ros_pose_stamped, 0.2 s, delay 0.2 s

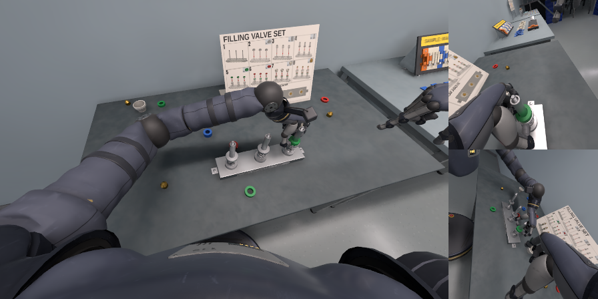R 381 -420 224, 0 0 -100, 34 94 0, 69, tips 15 -12 123, 15 101 125, 6 44 74, -10 40 66, -22 40 59. L 447 -216 83, -26 -22 -94, -64 77 0, 29, tips 15 -16 107, 16 -78 108, 6 -44 74, -10 -40 66, -21 -39 60. Base. Camera 121 4 503, 55 3 -83, 6 -100 0
right_pose: {position: {x: 0.3811, y: -0.4201, z: 0.2238}, orientation: {x: -0.175, y: -0.985, z: -0.001, w: 0.002}}
right_gripper: {position: 0.0695}
right_thumb: {thumb_x: 0.0153, thumb_y: -0.0120, thumb_z: 0.1231}
right_index: {index_x: 0.0152, index_y: 0.1014, index_z: 0.1251}
right_middle: {middle_x: 0.0060, middle_y: 0.0435, middle_z: 0.0743}
right_ring: {ring_x: -0.0099, ring_y: 0.0401, ring_z: 0.0659}
right_little: {little_x: -0.0216, little_y: 0.0395, little_z: 0.0591}
left_pose: {position: {x: 0.4467, y: -0.2155, z: 0.0829}, orientation: {x: 0.337, y: -0.925, z: 0.059, w: 0.164}}
left_gripper: {position: 0.0294}
left_thumb: {thumb_x: 0.0154, thumb_y: -0.0163, thumb_z: 0.1070}
left_index: {index_x: 0.0159, index_y: -0.0777, index_z: 0.1080}
left_middle: {middle_x: 0.0064, middle_y: -0.0436, middle_z: 0.0742}
left_ring: {ring_x: -0.0098, ring_y: -0.0400, ring_z: 0.0663}
left_little: {little_x: -0.0211, little_y: -0.0387, little_z: 0.0599}
base: {forward: 0.0000, left: 0.0000, turn_left: 0.000}

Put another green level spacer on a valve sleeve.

right_pose: {position: {x: 0.3695, y: -0.3725, z: 0.1941}, orientation: {x: -0.129, y: -0.992, z: 0.000, w: 0.008}}
right_gripper: {position: 0.0475}
right_thumb: {thumb_x: 0.0154, thumb_y: 0.0052, thumb_z: 0.1219}
right_index: {index_x: 0.0152, index_y: 0.0902, index_z: 0.1254}
right_middle: {middle_x: 0.0059, middle_y: 0.0441, middle_z: 0.0750}
right_ring: {ring_x: -0.0099, ring_y: 0.0401, ring_z: 0.0655}
right_little: {little_x: -0.0217, little_y: 0.0397, little_z: 0.0591}
left_pose: {position: {x: 0.4631, y: -0.1791, z: 0.0940}, orientation: {x: 0.359, y: -0.917, z: 0.063, w: 0.162}}
left_gripper: {position: 0.0292}
left_thumb: {thumb_x: 0.0152, thumb_y: -0.0159, thumb_z: 0.1070}
left_index: {index_x: 0.0158, index_y: -0.0784, index_z: 0.1073}
left_middle: {middle_x: 0.0064, middle_y: -0.0437, middle_z: 0.0743}
left_ring: {ring_x: -0.0099, ring_y: -0.0406, ring_z: 0.0656}
left_little: {little_x: -0.0209, little_y: -0.0386, little_z: 0.0599}
